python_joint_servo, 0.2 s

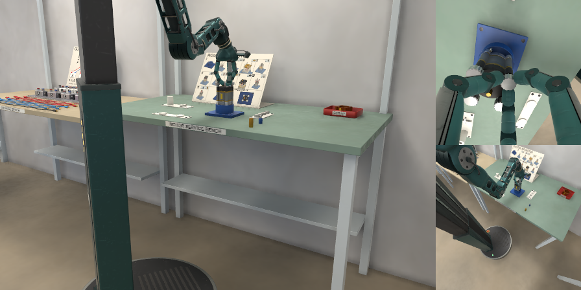R joints -42 21 93 -14 -77 -160, 452 296 1001, 0 0 -100, -94 -34 0, 16, tips 0 -16 151, 14 8 151, -14 8 151. Torso joints 826. Base. Camera -227 -1204 1166, 38 89 -26, 92 -39 0
arm.servo_j([-0.727, 0.370, 1.631, -0.250, -1.345, -2.786])
arm.gripper.move(0.016)
arm.move_thumb(0.000, -0.016, 0.151)
arm.move_index(0.014, 0.008, 0.151)
arm.move_middle(-0.014, 0.008, 0.151)
torso.move(0.826)
base.move(0.000, 0.000, 0.000)

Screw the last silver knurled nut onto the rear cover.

arm.servo_j([-0.786, 0.416, 1.554, -0.514, -1.483, -2.365])
arm.gripper.move(0.001)
arm.move_thumb(0.000, -0.010, 0.148)
arm.move_index(0.004, 0.002, 0.145)
arm.move_middle(-0.002, 0.001, 0.145)
